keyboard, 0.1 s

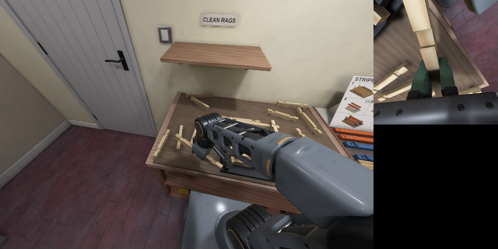R 69 480 262, 0 100 1, -64 0 -77, 16. Base. Camera 1398, 0 74 67, 100 0 0

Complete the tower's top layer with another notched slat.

> d10 r9 w5 e4 x16
